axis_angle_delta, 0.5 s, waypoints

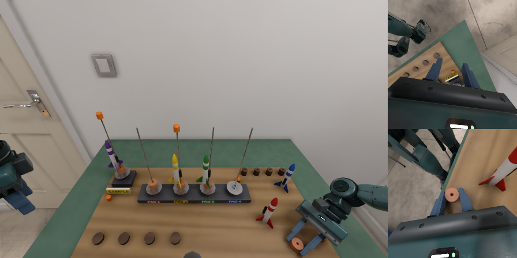R 299 -309 31, -35 61 -71, 87 50 0, 31. L 327 393 228, -3 3 -100, 71 70 0, 47. Base. Head 0 35. Camera 117 -1 576, 82 -1 -57, -1 -100 0

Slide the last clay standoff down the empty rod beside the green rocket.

right position: 0.9 0.2 3.5; rotation: -0.02 0.02 -1.00 1.5; gripper: 2.8
base: 0.0 0.0 0.0
